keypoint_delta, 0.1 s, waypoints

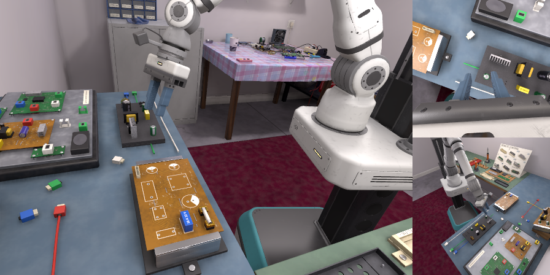R -106 260 566, -26 93 -26, -71 0 71, 38. Camera 358, 5 51 86, 100 -9 0

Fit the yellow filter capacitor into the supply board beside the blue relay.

R475519582463499516498499540
